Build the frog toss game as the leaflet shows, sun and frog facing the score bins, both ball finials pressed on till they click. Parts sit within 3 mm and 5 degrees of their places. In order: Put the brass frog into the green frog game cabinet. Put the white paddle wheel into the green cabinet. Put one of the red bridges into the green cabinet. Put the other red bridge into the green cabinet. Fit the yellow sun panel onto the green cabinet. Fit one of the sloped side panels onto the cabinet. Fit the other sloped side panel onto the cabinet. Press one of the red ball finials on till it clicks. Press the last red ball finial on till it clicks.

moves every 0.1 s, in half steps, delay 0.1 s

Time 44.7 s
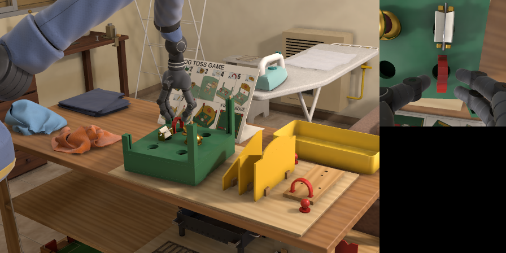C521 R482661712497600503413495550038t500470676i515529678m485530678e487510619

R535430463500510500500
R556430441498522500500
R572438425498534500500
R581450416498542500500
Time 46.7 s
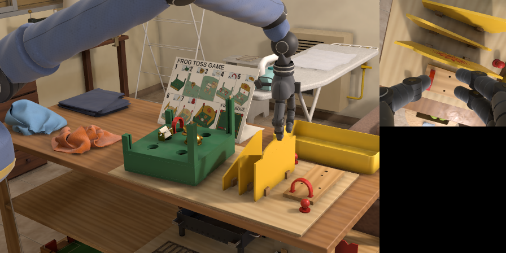C521 R566649627500600504539497592038t500469676i515529678m485530678e490524550

R556582439498536498500e528566500
R538582456500524498500e527562502
R520572473499512496500
R506554487
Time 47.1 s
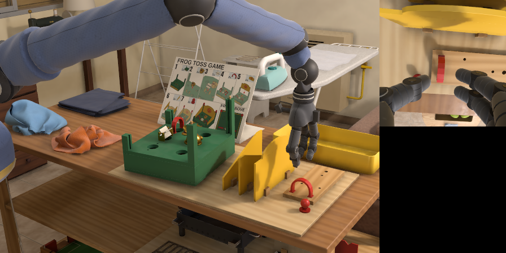C521 R576667616500600503558497581038t500469676i515529678m485530678e495535549

R501534494
R500514498500500498500
hold
hold
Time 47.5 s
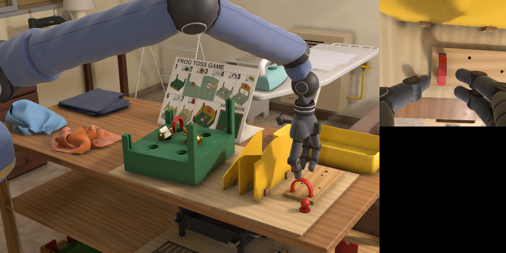C521 R577673615501600503559497581038t500469676i515529678m485530678e497540549

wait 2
R498506498
R496518499t500503499i500497499m500498499
R496528499t500502500i500496500m500497500
R498528498t500502500i500498500m500498500
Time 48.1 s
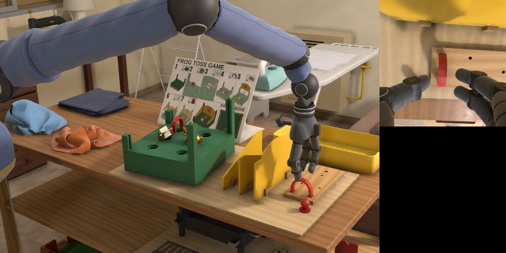C521 R577675615501600503559497581037t500470676i515529678m485529678e497541549

R498522498t500507499i500495499m500495499
R498514498t500500501i500499500m500500501
Rt500504499i500495499m500496499
Rt500498501i500501501m500500501
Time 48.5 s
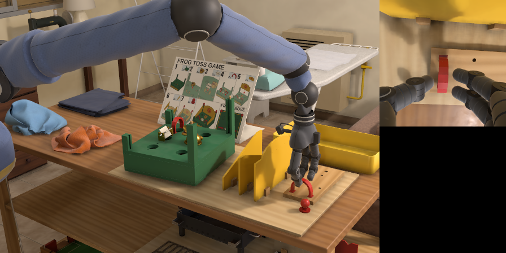C521 R577681615501600503559497581028t500475676i515525677m485526677e498544549

R496496499
hold
Ri500501500
hold
Rt500505500i500495500m500495500
hold
